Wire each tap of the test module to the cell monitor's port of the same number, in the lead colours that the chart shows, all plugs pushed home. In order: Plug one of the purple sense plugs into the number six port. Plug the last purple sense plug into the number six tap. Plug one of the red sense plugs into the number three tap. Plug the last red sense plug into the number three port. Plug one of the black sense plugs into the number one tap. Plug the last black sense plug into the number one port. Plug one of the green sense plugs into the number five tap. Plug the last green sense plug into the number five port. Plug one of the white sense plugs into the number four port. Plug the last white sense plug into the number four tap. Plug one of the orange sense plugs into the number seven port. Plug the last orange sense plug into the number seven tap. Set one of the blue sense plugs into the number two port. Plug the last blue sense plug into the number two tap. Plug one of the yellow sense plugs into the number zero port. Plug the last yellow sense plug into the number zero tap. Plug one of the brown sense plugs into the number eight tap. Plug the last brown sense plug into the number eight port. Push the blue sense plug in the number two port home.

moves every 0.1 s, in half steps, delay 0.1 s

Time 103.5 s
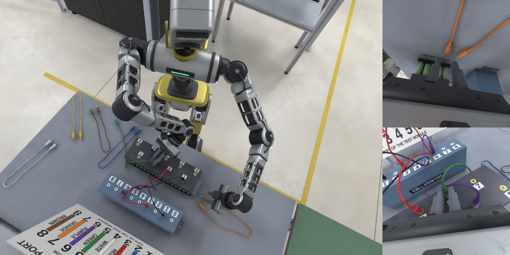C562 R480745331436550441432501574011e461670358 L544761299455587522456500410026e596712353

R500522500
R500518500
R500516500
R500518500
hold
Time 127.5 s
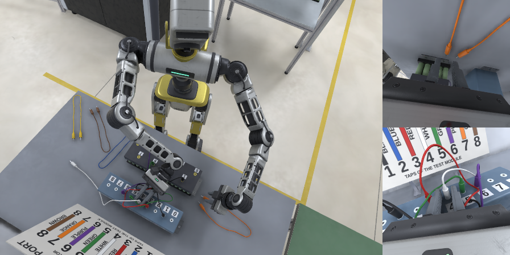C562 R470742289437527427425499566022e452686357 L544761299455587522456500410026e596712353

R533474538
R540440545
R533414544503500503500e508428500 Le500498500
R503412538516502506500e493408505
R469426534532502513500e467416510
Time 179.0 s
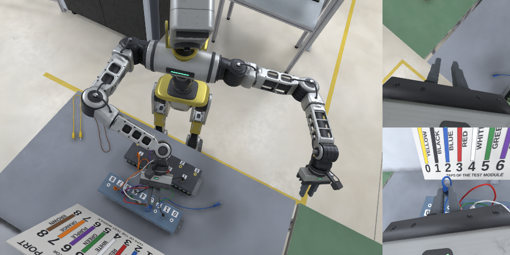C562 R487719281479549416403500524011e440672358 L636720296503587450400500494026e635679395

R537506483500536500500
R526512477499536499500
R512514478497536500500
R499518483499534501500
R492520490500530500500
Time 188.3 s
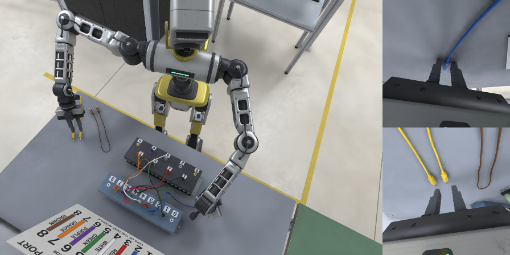C562 R384762374510587451598500520025e385676462 L556773293540591514466500594012e574701341

hold
hold
hold
L500474500
L499442501
L495410506499500501500
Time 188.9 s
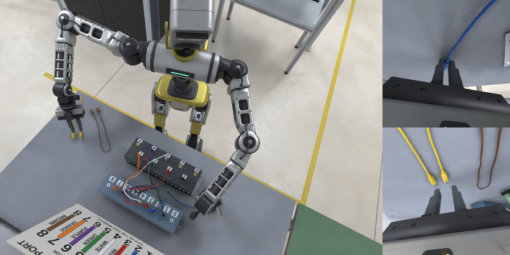C562 R384762374510587451598500520025e385676462 L556767293540591514466500594012e576698341

L489390512497500506500
L484382515495500514500
L478384518494500522500e547438508
Re500502503 L473386521491498527500e550438513
L466386526489498533500e552448517
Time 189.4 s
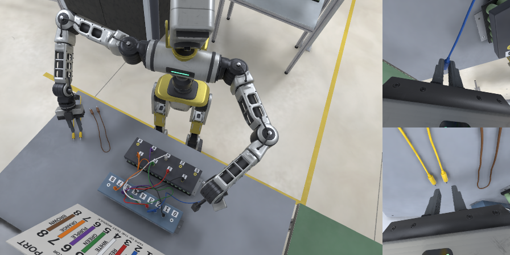C562 R384761374510587451598500520025e385675461 L552738296528596509467501594012e587686342

L462388530486498539500e552462523
L459388530484498542500
L455394532484500545500
L449394535483500549500
L445398540481500553500
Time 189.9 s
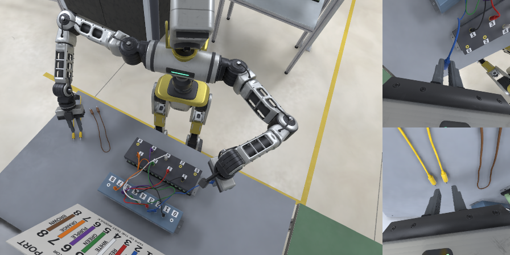C562 R384761374510587451598500520025e385677462 L541708305490599494465502594012e601675348

L441406544480500558500
L437418548478498563500
L435436551476498568500
L435470551475500566500
L439506550476500562500
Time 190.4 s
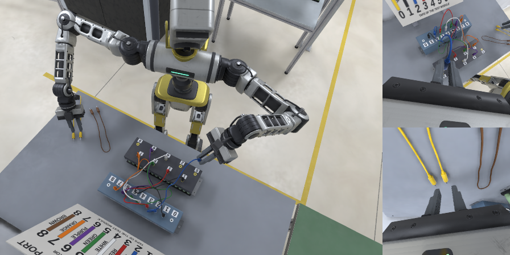C562 R384762374510587451598500520025e385677462 L524686318438574474463502593012e615677358

L448550545483500552500
L459586536488502540500
L473608527491502525500
L483618519496500510500
L488622513500500503500
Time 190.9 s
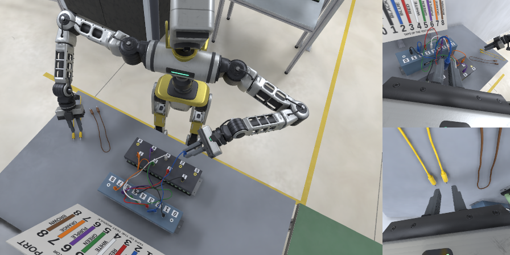C562 R384761374510587451598500520025e385677462 L512709328416543466463500593012e625692373

L491622510
L496614507
L499602504
L500580500
L500556500
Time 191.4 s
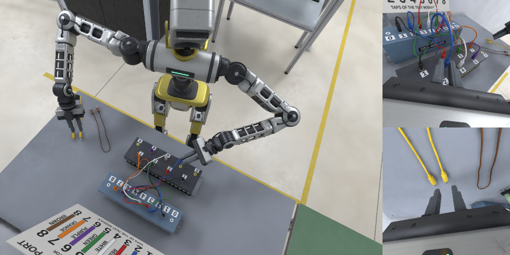C562 R384761374510587451598500520025e385677462 L511738330416542467463500593012e623704376

L501530501
hold
hold
hold
hold
hold
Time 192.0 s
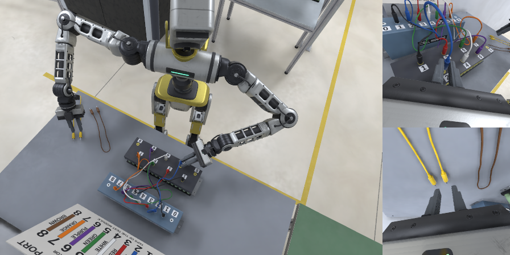C562 R384762374510587451598500520025e385677462 L511742330416543466463500593012e623705376

hold
L500502500497500503500
L501506499496500507500
L501508499
L500510500
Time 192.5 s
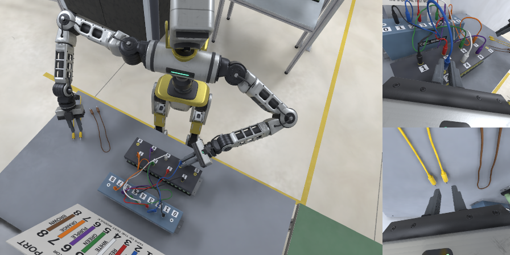C562 R384762374510587451598500520025e385677462 L511742330415540466463500593012e623706377

L497512500
L500512500
hold
hold
hold
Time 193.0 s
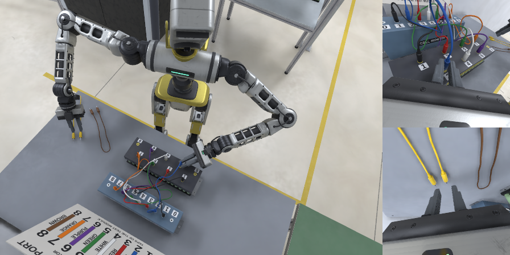C562 R384761374510587451598500520025e385677462 L511744330414539466463500593012e623707377

L500514500
L500520500
L500520500
L500522500
L500522500
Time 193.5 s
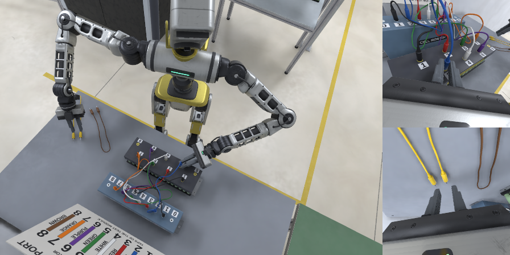C562 R384761374510587451598500520025e385677462 L511746330414538465463501593012e622708378

L500518500
hold
hold
L500506500
L500500500
L500498500
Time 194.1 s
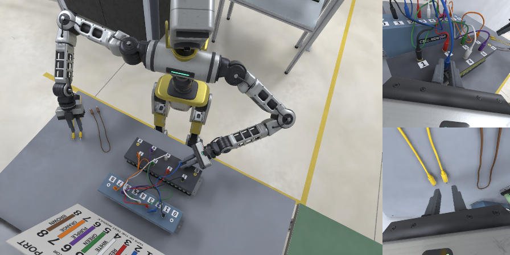C562 R384762374510587451598500520025e385677462 L511747330414539466463500593012e622708377

hold
hold
R500522500500498500500
R500546500500496500500
R500548500500496500500
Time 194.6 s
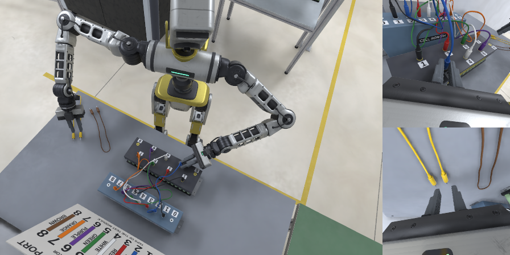C562 R384763374510587451598500521025e385677461 L511747330415540466463500593012e622708377

R501540501
R501526501
R499512501
R499504501
R500502500
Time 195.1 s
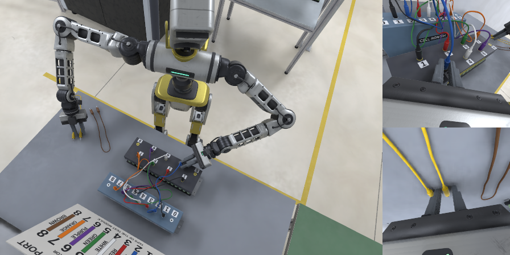C562 R384773374511587451597500523025e383679456 L511747330415540466463500593012e622708377

R500502500500498500474
hold
hold
hold
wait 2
R500472500 L500498500500500500514
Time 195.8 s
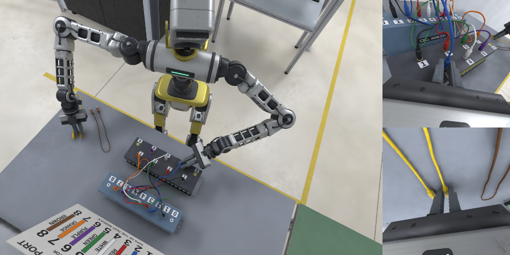C562 R384773374512587451597500523011e383679455 L511747330415540466463500593012e622708377

R500438500 L504496501500500500512
R499410499 L522486509
R498392496e522494547 L541470518
R497382494497496497500e522500544 L548440519e538420524
R496382496494490497500e517502535 L548416519e538402529
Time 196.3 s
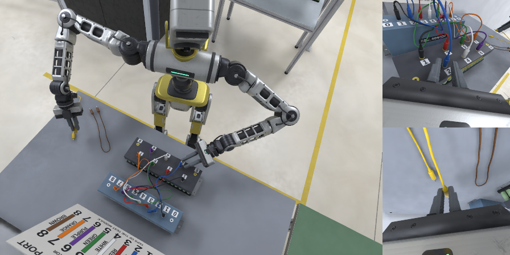C562 R383754373511587451597500523011e387676465 L516743332415540466463500593024e626702380

R494380495492484500500 L547410508503496497500
R495378493490478502500 L548416495507492493500
R497380492487472502500 L563438478511492491500
R495384490483470501500e495520493 L583458462512490489500
R495382490480468501500 L595474451514486488500
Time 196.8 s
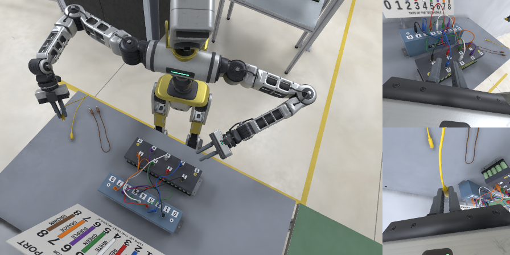C562 R382717372521582446591504542011e390678470 L533720331420547463457497590024e635681394

R494378492479466502500 L602486447516482485500
R495376493478466504500 L608496441518480484500
R497376492475464504500e476508454 L609502439518478484500
R497376492472464504500 L609502439518476484500
R495376493469464504500 L609500439516474482500
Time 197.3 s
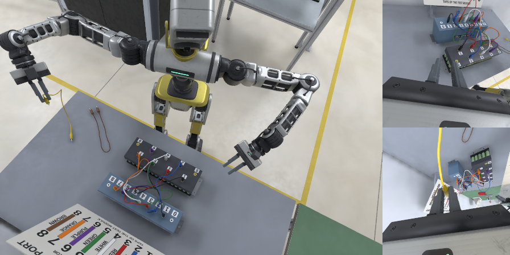C562 R381683370538570439572519567011e384680459 L563718315435564458440491580024e636678399

R500378492468464506500 L610498441515472481500
R504378490466464507500 L610494441515472481500
R515380487464466510500 L610488441515474481500
R526382483461466510500 L608482441512476481500
R543388479460468512500 L606476442509476484500
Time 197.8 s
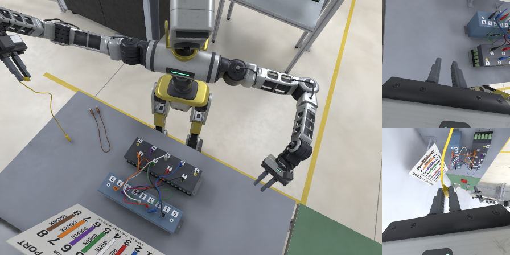C562 R382652368554555435547545576011e380676442 L590716300456578456423492563024e635679394

R560396476457470512500 L606470442508476485500
R574406472455470514500e505472456 L603472442508480485500e480502442
R585416469454472515500 L598482446506484487500e474496439
R593428468453474517500 L578506455502488491500e478498453
R599438468453474519500 L554538468
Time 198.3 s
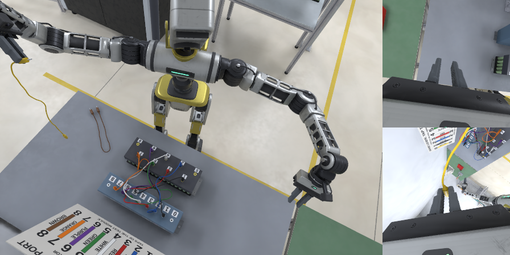C562 R402622360568534435514581557011e380667424 L621709284476586456411498546024e629681377

R603446467453476519500 L529550483
R603452464451478518500 L511548494
R603456464450480519500 L503532497
R604460462450482522500
R606466458452484524500
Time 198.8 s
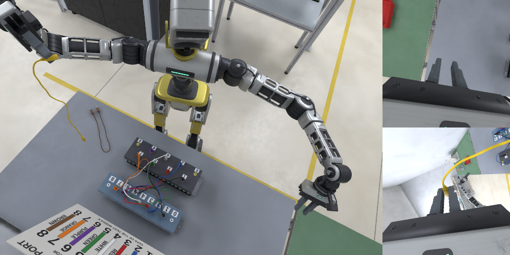C562 R431608350577519439487598514011e384663410 L627720281477586455410500544024e628683376

R607472456453484522500
R607478454453486522500
R605482452452488524500
R607488451453488522500
R608494449454490524500
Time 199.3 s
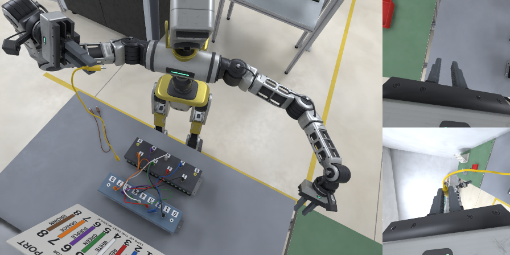C562 R457602339581511443467590471011e391659396 L627720280478586455410500544024e628683376

R606498448454492524500
R606498448456492522500
R606500448459492522500
R606500448460494523500
R608500447460496523500
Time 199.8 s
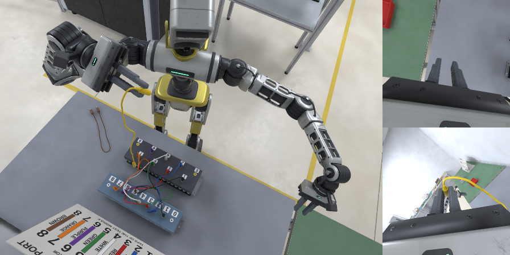C562 R488601324584507447454560435011e407655378 L627720280478586455410500544024e628683376

R608500447461496522500
R609502448464496519500
R609506448467498519500
R609516451468500517500
R608526458471500517500
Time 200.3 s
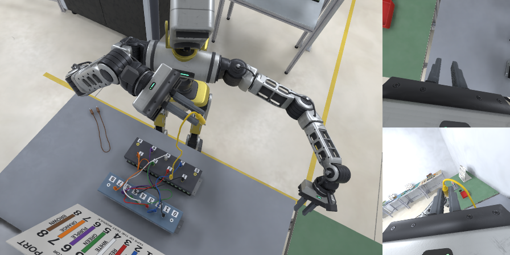C562 R518602309585506448448523418011e431650367 L627720280478586455410500544024e628683376

R606538464474502517500
R603550469477502514500
R597560477482504511500
R590570484488506511500
R582576490493506507500
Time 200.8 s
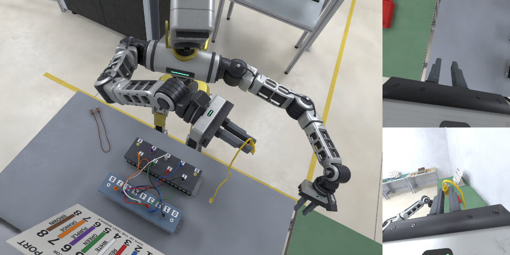C562 R551616299583507445446493416011e455651362 L627720280478586455410500544024e628683376

R573580496500508503500
R567582501503508503500
R560580503503508503500
R551576500501508501500
R544574499503508500500
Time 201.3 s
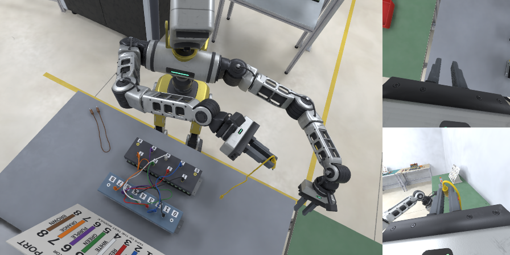C562 R568636299580509440441491420011e464656362 L627720280478586455410500544024e628683376

R535578497503508500500
R530584497503510500500
R510596492503512500500
R485608484504516501500
R456608477510524501500e477572490
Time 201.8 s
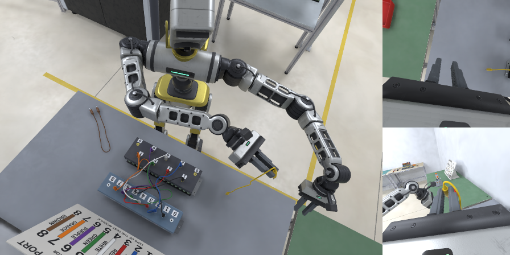C562 R577662297573511432433493426011e470674359 L627720281478586455410500544024e628683376

R433600469514532502500e470560492 Le499502501
R416592465517540505500e470538494
R406584464520544505500e467500495
R400576461521548503500e470476494
R396570460521550503500e483460498
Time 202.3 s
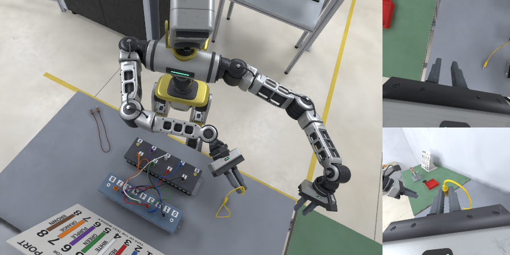C562 R555689289545525414411501454011e461680357 L627720280477586455410500544024e628683376

R393568463521550503500e487468499
R391566463521550503500e489488501
R392568464519546503500e496496499
R395568467517544505500e492510500
R398572470516540503500e491526498
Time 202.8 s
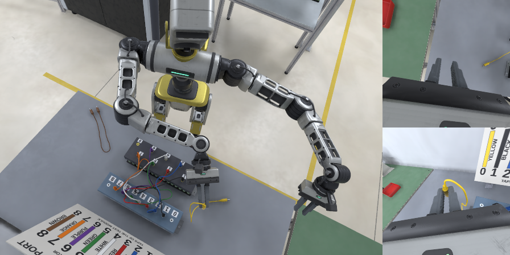C562 R525708278502542409400503499011e458677357 L627720280478586455410500544024e628683376

R405582471511534502500e489536501
R424586477507522501500e490540499
R448586483504510501500e490528502
R471576490501504501500e504520501
R489562498
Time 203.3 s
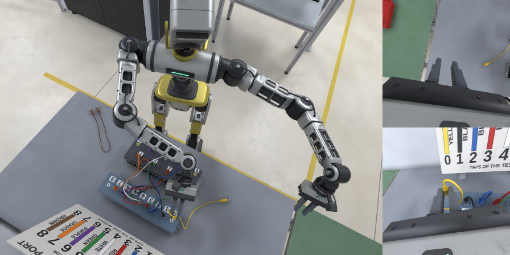C562 R505728272482549415402500521011e456685357 L627720280478586455410500544024e628683376

R500540500
hold
hold
hold
R500504503
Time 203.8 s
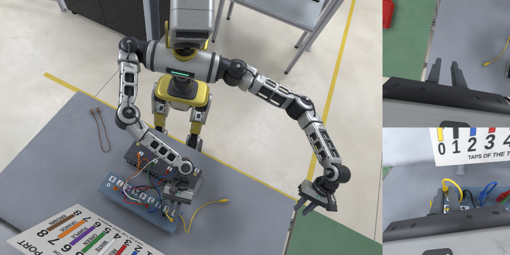C562 R504737272481549415402500521011e458689358 L627720281478586455410500544024e628683376

R500508503
R500508503
R500508500
R500512500
R500512500
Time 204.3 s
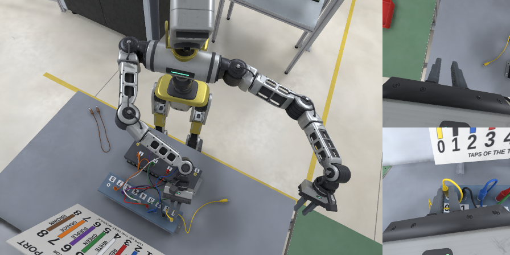C562 R504739272481549415402500521011e458690358 L627720280478586455410500544024e628683376

hold
R499506501
hold
hold
R500512500
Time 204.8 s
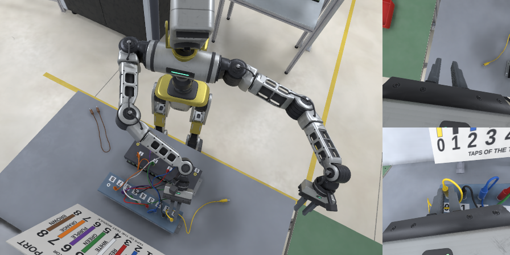C562 R504740272481548414402500521011e458690358 L627720281478586455410500544024e628683376

R500518500
R500520500
R500522500
R500522500
hold
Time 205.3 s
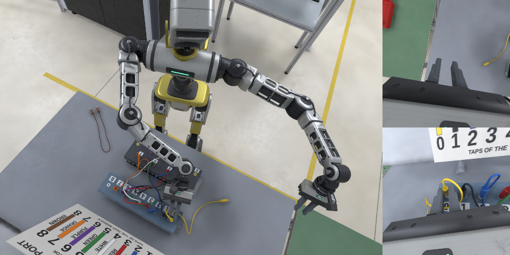C562 R504742272481548414402500521011e459692358 L627719281478586455410500544024e628683376

R500514500
hold
hold
R500506500
R500500500
R500498500
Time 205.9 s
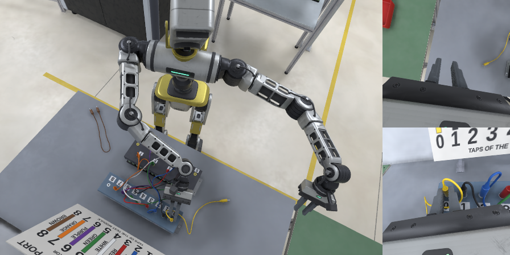C562 R504743272481548414402500521011e459692358 L627720281478586455410500544024e628683376

hold
hold
hold
R500498500500500500514 L476506505504506490500
R500496503500500500511 L450512514506514478500
R504482522 L427520518508524467500
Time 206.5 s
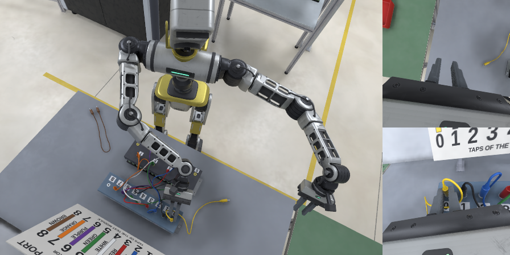C562 R504742272481549415402500521025e458691358 L623721281481588457412504548024e628683376

R509464543 L413530521514532458500
R511436553501498499500 L403534523518538457500e480500463
R507416555501496499500 L405536525522540458500e472498456
R489418557506494500500 L406536526525538458500e459506441
R468436565511492499500 L408540524528538460500e450512439
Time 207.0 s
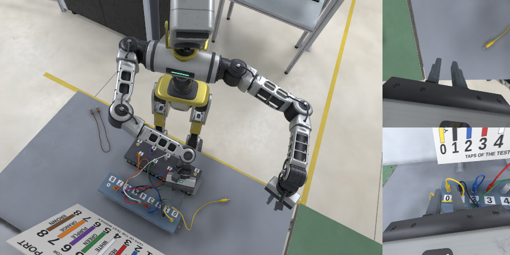C562 R506727285484550415402501519022e448680357 L599729288506596474439524575024e622684366

R443460578518490500500 L409546523531540463500e440514435
R427482590527490503500 L411552524531540466500e432516435
R420496595536490502500 L415560523534538469500e423522439
R417502598540492504500 L422568521535534473500e415524442
R414508598544494502500 L437578516530528479500
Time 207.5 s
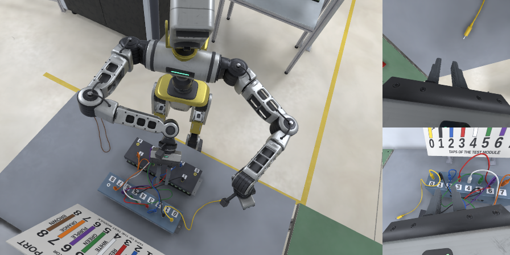C562 R488719309491569428400496509022e421670365 L574744294533594496479512597024e601689349

R414510598548496500503e413484554 L454580512522520485500
R416510599550500499500e421486558 L474568508510510492500
R417508600552502496500 L489550503
R417508600552502493500 L499526501500500500500
R417508600552502490500
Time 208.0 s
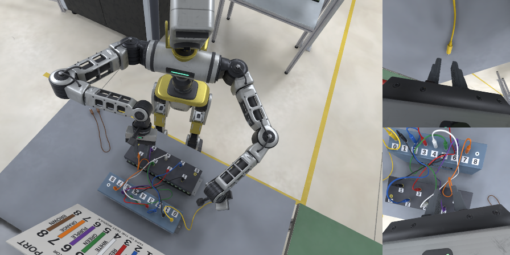C562 R465721336494593465400496505025e399669382 L565762297543590504492500600024e591696345

R417510600552500488500
R419512602549498488500
R419518599546494488500
R419522599540488488500
R417526598535482491500
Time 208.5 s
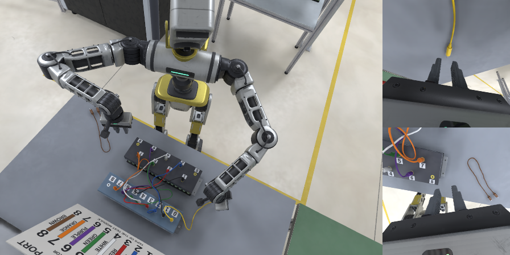C562 R443724363505600508400505502025e383675407 L565762297543590504492500600024e591696345

R416532596531478496500
R415538593526472502500
R415542591522466506500
R415546588516464509500
R416550586513466512500
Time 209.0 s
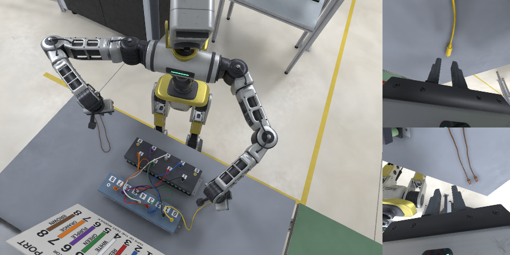C562 R420734389500595532403507478025e379680433 L565762297542590504492500600024e591696345

R419558583513468512500
R425566577512472511500
R438576563508482510500e513502560 Le499500499
R453580546500490508500
R474570523
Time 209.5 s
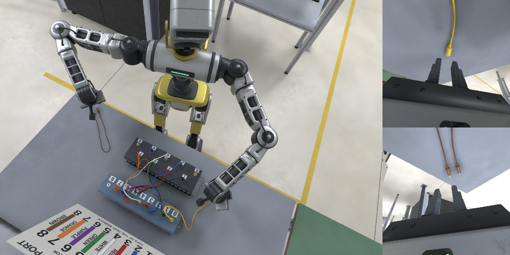C562 R401750408483591539410502456025e381680450 L565762297543590504492500600024e591696345

R492552509
R500528500
R500508500
L500500500
hold
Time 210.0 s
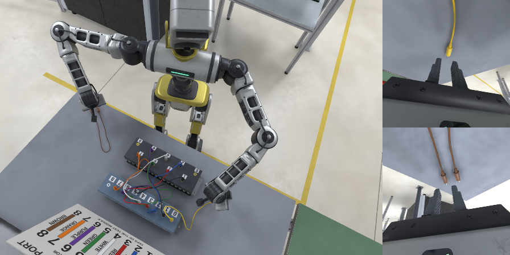C562 R398762411481591538411500455025e381680450 L565762297543590504492500600024e591696345

L500504500
L500524503500494500500
L499544504500490500500
L499548504500490500500
L500540503500492500500
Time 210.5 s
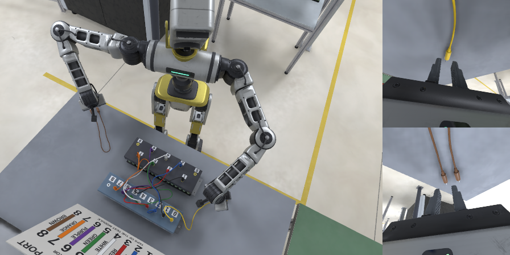C562 R398762411481591537411500455025e381680450 L565768297542590506487500599024e589700345

L500526500
L500512500
hold
hold
L500502500499500501477
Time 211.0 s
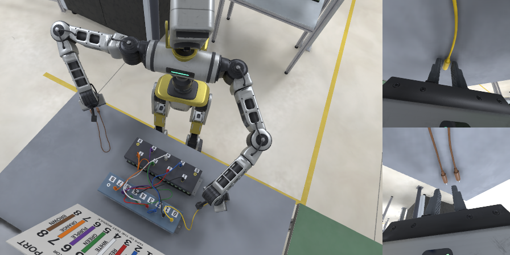C562 R398762411481591537411500455025e381680450 L565773298542590507484500599024e588701345

hold
L500502500500500500500
hold
hold
hold
L500474500
